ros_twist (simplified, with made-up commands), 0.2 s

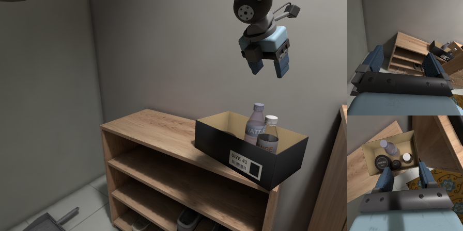R 187 -786 351, 13 -58 -81, -98 -21 0, 60. L 560 65 345, 54 -84 -7, -82 -54 18, 94. Camera -219 -356 408, 88 -35 -34, -37 -93 1

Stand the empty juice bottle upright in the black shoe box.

finished: true
